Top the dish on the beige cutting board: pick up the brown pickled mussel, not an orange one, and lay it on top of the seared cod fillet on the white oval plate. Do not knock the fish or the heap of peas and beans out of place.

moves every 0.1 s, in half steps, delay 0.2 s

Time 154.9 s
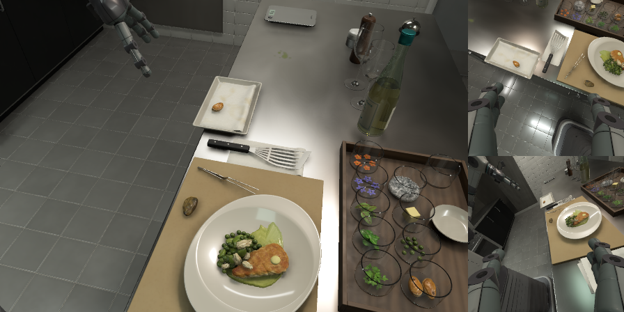C544 R464595268505549587589538474126t500425646i512574647m488574647e386623193 L454594423547588505510500400126t500575645i512426647m488426647e343574451

R496498499 L496496499
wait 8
L499498496t500499500i500501500m500501500
L500502490498496500500t500494500i500506500m500506500
R498496498 L504506480496490499500t500488500i500512500m500512500
L512514466494484499500t500488500i500512500m500512500
L518524455492476500500t500490500i500511500m500511500
L523534444489470502500t500493500i500511500m500511500
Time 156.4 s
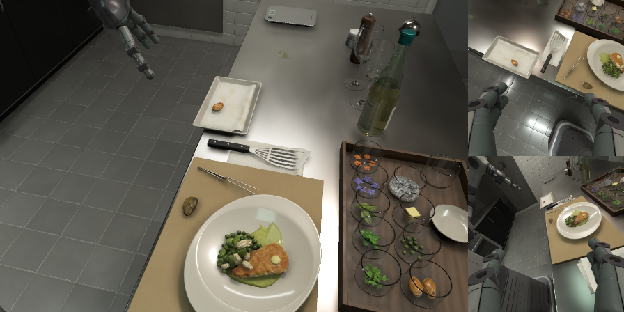C544 R464595268505549587589538474126t500425646i512574647m488574647e387623193 L456596419547588506517497401111t500565646i512437647m488437647e346574451

L526538438490468500500t500495500i500511500m500511500
L526538438488466499500t500495500i500511500m500511500
L524542438488464499500t500494499i500511498m500511498
L524542440488466499500t500493500i500511494m500511494
L524544440488466499500t500492499i500512489m500512489
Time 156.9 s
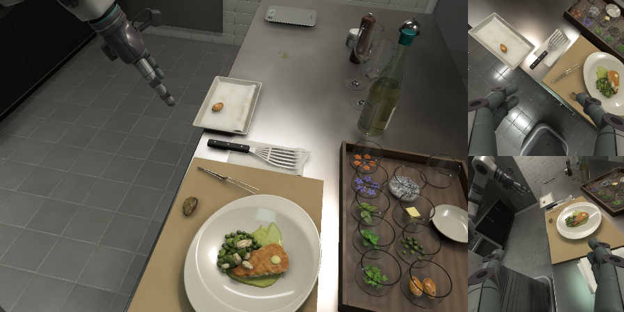C544 R464595268505549587589538474126t500425646i512574647m488574647e387623193 L464607403544589510546488412086t500555646i512452647m488452647e365579452

L524548440487464501500t500491499i500512486m500512486
L524550442487464501500t500491495i500504493m500504493
L523548446488466499500t500491493i500504494m500504494
L523550446488466499500t500491489e567556466
L520554447488466499500t500494493i500502497m500502497e559550464
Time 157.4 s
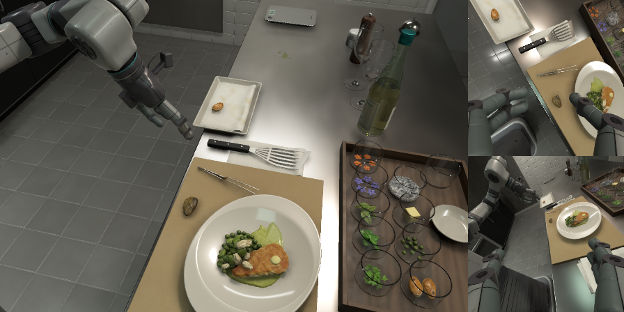C544 R464595268505549587589538474126t500425646i512574647m488574647e387623193 L471621388539591513571479433059t500542642i512466634m488466634e388598446

L520556449488466499500t500496494
L518560455488466499500t500497495
L515558460488468499500t500497496
R496498499 L511554468490470500500t500499501i500502499m500502499
L508550475492474500500t500501502i500499500m500499500
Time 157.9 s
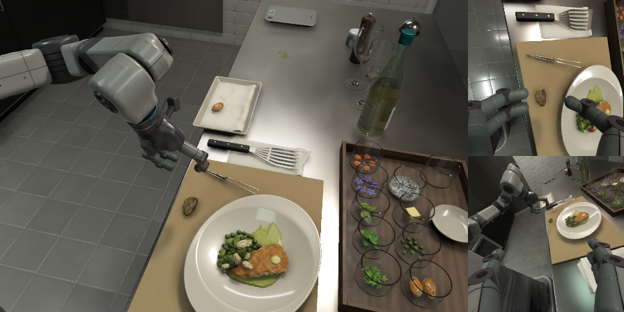C544 R464595268505549587589538474126t500425646i512574647m488574647e386623193 L477637375535593514588473462049t500534631i512468631m488468631e400611437

L504542482494482499500t500499500i500501500m500501500
L503536488494488499500t500499497i500499500m500499500
L501526496
L498516498500498500500
L496506499
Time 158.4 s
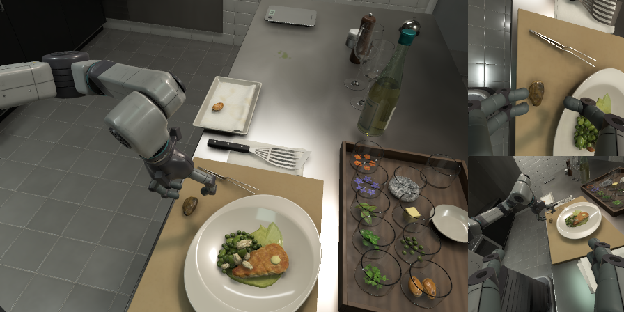C544 R464595268505549587589538474126t500425646i512574647m488574647e386623193 L479650371533593515593471478048t500533630i512468630m488468630e402616434

hold
L498498500
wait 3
L497494497
L495492497
hold
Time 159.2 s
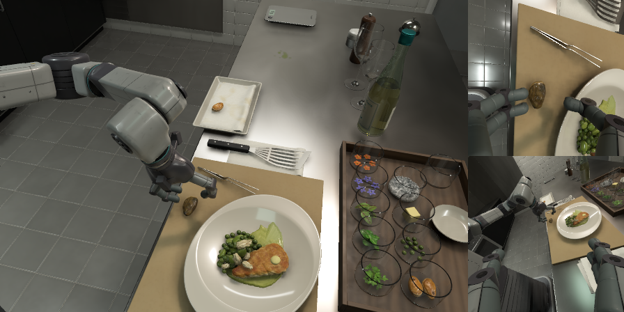C544 R464595268505549587589538474126t500425646i512574647m488574647e386623193 L479650371532593515593471478048t500533630i512468630m488468630e402616434

hold
hold
L498498500497500503500t500496500i500504500m500504500
L496502499494500509500i500503500m500503500
L494504501493500515500t500499500i500501500m500501500
L494506501492500517500t500497499i500501500m500501500
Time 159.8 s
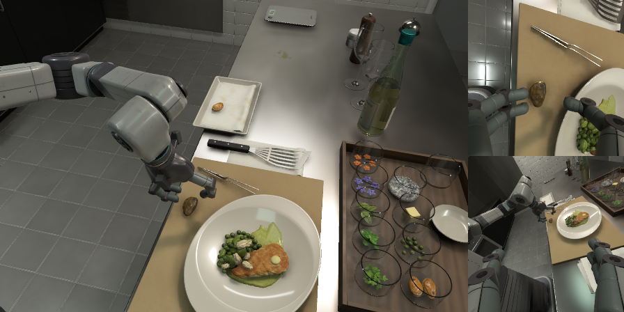C544 R464595268505549587589538474126t500425646i512574647m488574647e386623193 L478651371528595512595475479043t500530630i512471630m488471630e402617434

L496506499492500517500t500492497i500505498m500505498
L496506499492500519500t500498500i500501500m500501500
L496506499492500519500t500496499i500504499m500504499
L496506499494502517500t500503501i500499501m500499501
L496506499494502517500t500503501
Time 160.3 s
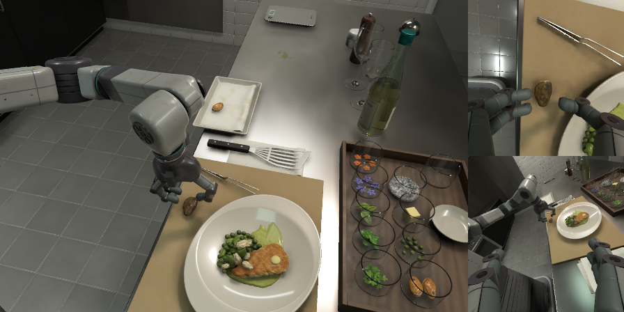C544 R464595268505549587589538474126t500425646i512574647m488574647e386623193 L477653371513599505597488480036t500526629i512473630m488473630e404618432

L498506502492500517500t500503501
L498508500493500513500
L498508500
L498508500
L498508500
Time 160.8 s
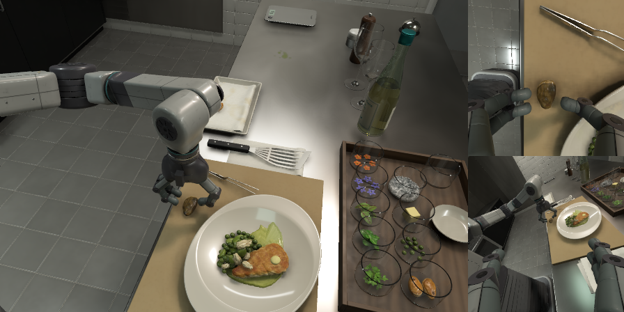C544 R464595268505549587589538474126t500425646i512574647m488574647e386623193 L477657371500600500598500480039t500529629i512472630m488472630e406620429

L496508499
L496508499
L498508500
L498508500
L498506500
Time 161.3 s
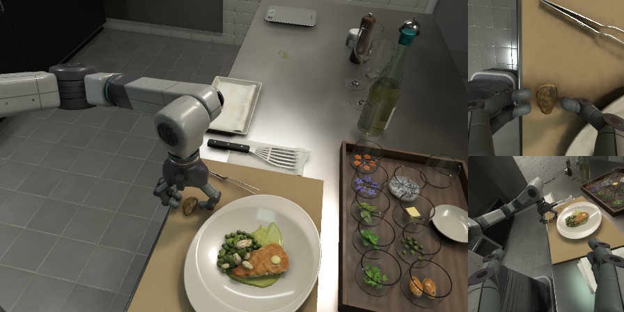C544 R464595268505549587589538474126t500425646i512574647m488574647e386623193 L477659371500600500598500480039t500529629i512472630m488472630e406621430

L496506499
L496496499
hold
hold
hold
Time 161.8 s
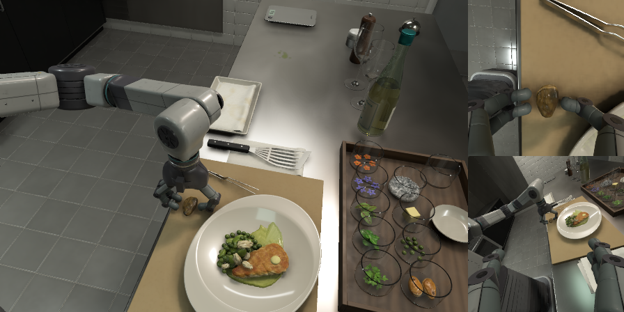C544 R464595268505549587589538474126t500425646i512574647m488574647e386623193 L477660371500600500598500480040t500529629i512472630m488472630e405621430

hold
hold
hold
hold
hold
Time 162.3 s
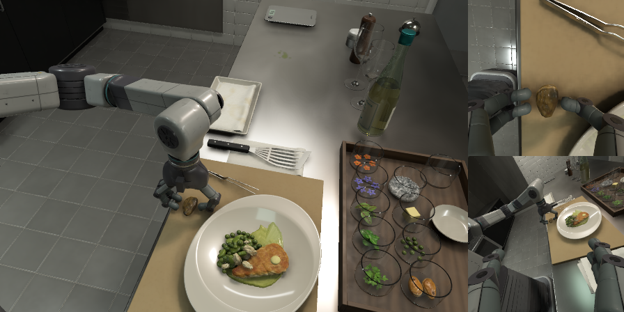C544 R464595268505549587589538474126t500425646i512574647m488574647e386623193 L477660371500600500598500480040t500529629i512472630m488472630e405621430

hold
hold
hold
hold
Lt500494500i500505500m500505500
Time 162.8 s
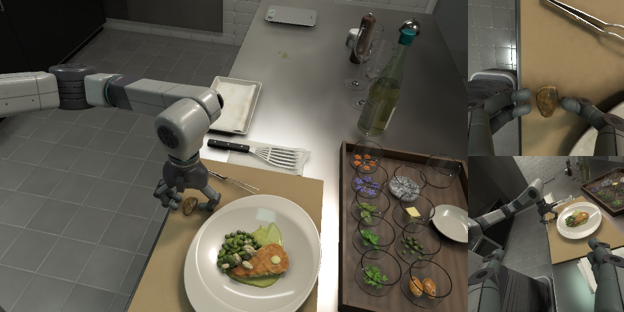C544 R464595268505549587589538474126t500425646i512574647m488574647e386623193 L477660371500600500598500480040t500529629i512472630m488472630e405621430

hold
hold
Lt500497500i500505500m500505500
Li500505500m500504500
Lm500504500
Lt500498500i500505500m500504500
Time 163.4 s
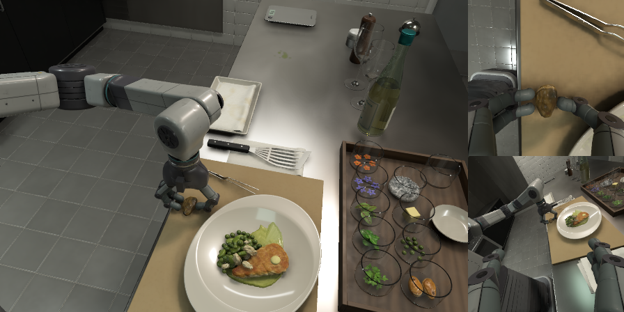C544 R464595268505549587589538474126t500425646i512574647m488574647e386623193 L477660371500600500598500480028t500523629i512478630m488478630e405621430

Lt500497500i500505500m500504500
Lt500496500m500504500
Li500505500m500504500
Lt500496499i500505500m500505500
Lt500496499i500505500
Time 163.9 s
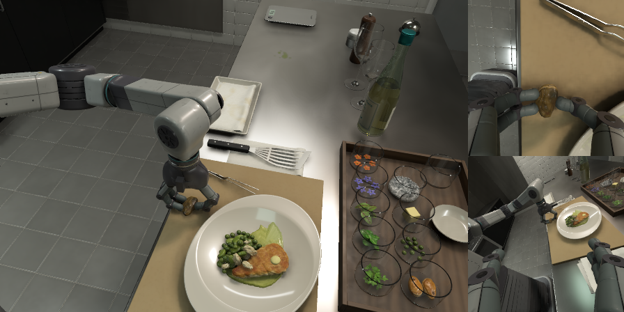C544 R464595268505549587589538474126t500425646i512574647m488574647e386623193 L477660371501600500598499480020t500520630i512484631m488483630e405621430

Lt500495500i500505500m500505500
Lt500495500i500506500m500505500
Lt500500499m500505500
Lt500501499i500506499m500506499
Li500507499m500506499
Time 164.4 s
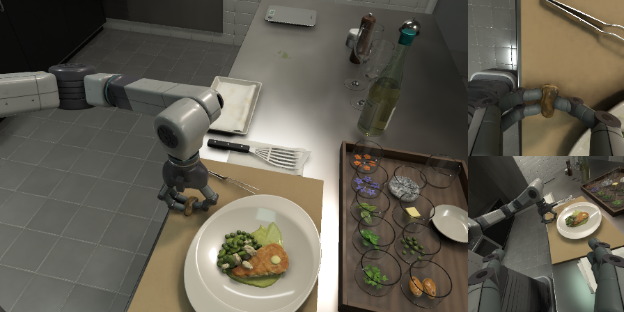C544 R464595268505549587589538474126t500425646i512574647m488574647e386623193 L477660371501600500598499480013t500518631i512488632m488488632e405621430

Li500507499m500506499
Li500507499m500506499
Li500507499m500506499
Li500501499m500506499
Lm500506499
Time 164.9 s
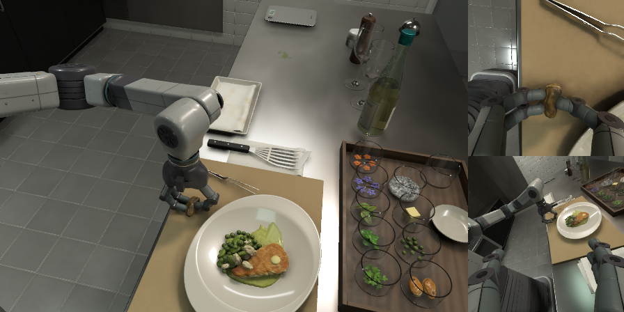C544 R464595268505549587589538474126t500425646i512574647m488574647e386623193 L477660371501600500598500480012t500521630i512492632m488492632e405621430

Lt500495499i500502499m500502499
Li500504498m500502498
Lt500495498
hold
hold
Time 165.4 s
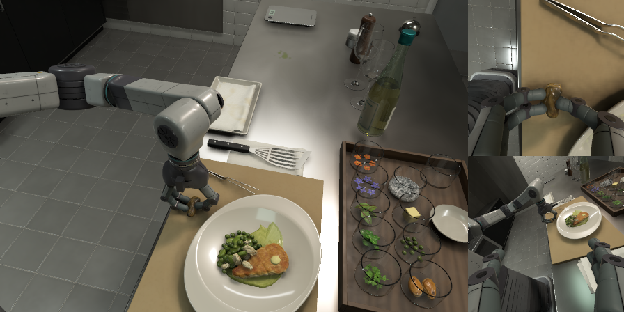C544 R464595268505549587589538474126t500425646i512574647m488574647e386623193 L477660371501600500598499480010t500520631i512492632m488494632e405621430

hold
Lt500496499
hold
hold
hold
hold
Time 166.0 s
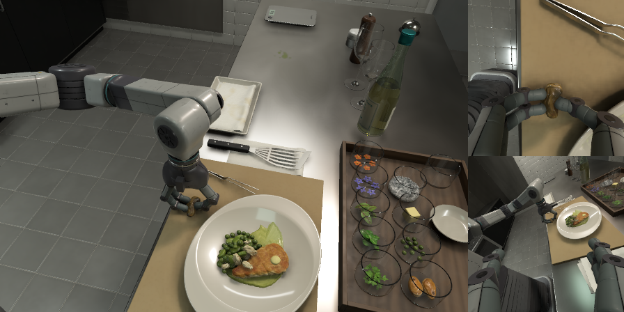C544 R464595268505549587589538474126t500425646i512574647m488574647e386623193 L477660371501600500598499480009t500519630i512493632m488494631e405621430

hold
hold
hold
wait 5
L498496500
L498494500
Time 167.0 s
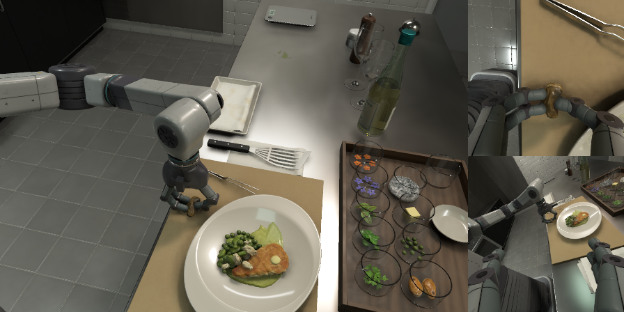C544 R464595268505549587589538474126t500425646i512574647m488574647e386623193 L477660371501600500598499480009t500519630i512493632m488494631e405621430

L498492498
L498490498
L498488500
L498484500
L498478498
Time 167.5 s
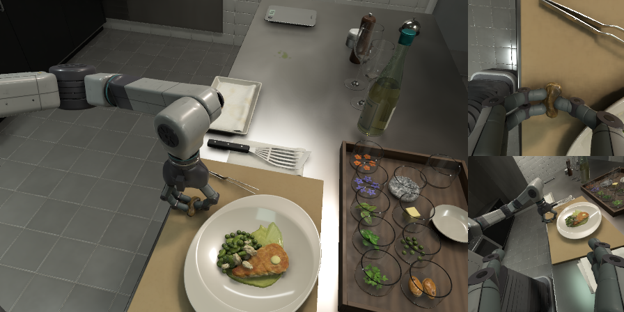C544 R464595268505549587589538474126t500425646i512574647m488574647e386623193 L477659371500600500598500480009t500519630i512493631m488494631e406621430

L499474496500504500500i500504499
L501472496502510498500e511486496
L503468495503514495500e513476497
L506462491503518495500e516480493
L511460486503522495500m500503499e522488484
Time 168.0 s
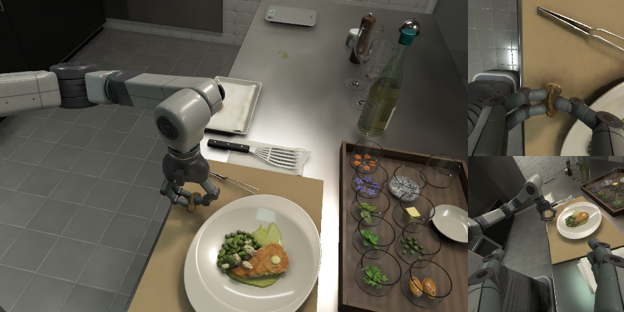C544 R464595268505549587589538474126t500425646i512574647m488574647e386623193 L478652370502600501596498474008t500519630i512494632m488494631e407617430

L517460481506524493500e527484481
L526460475506528491500e532476478
L532458468507532489500t500496499
L537462463507534489500
L541468462507534489500
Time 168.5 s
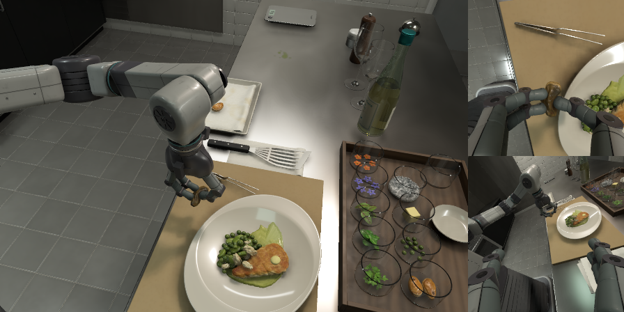C544 R464595268505549587589538474126t500425646i512574647m488574647e386623193 L484642365510599504587494451008t500519630i512494632m488494632e414612425

L546472459507534489500i500504498
L549478458509536490500
L549484458509536488500
L549488458507534487500
L549494458507534489500
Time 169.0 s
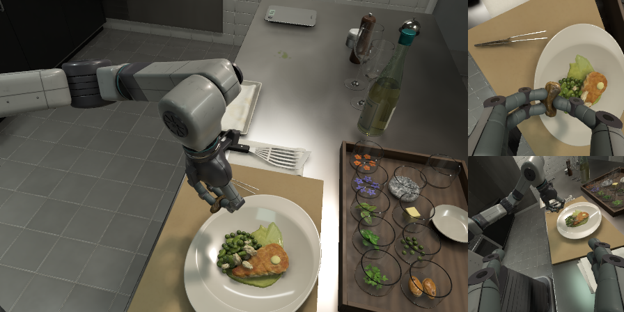C544 R464595268505549587589538474126t500425646i512574647m488574647e386623193 L496637355520598506568491427008t500518631i512494632m488494632e423609414

L548498460507536489500m500504498
L546504459507536489500
L544508461507534489500
L541516464507530489500t500496498
L533520471504526491500
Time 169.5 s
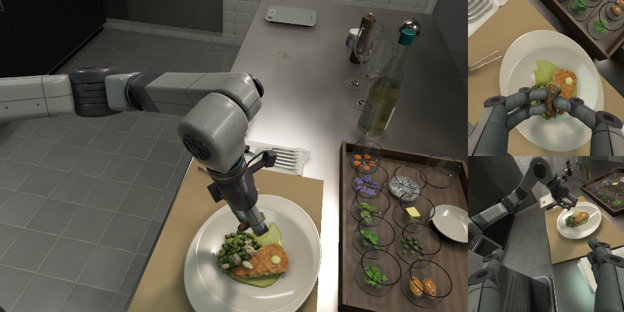C544 R464595268505549587589538474126t500425646i512574647m488574647e386623193 L512637343531595504536492407007t500518631i512494632m488494632e429608405

L523520481504522493500
L513520489504516493500
L506518493501510494500
L501514496
L498506500
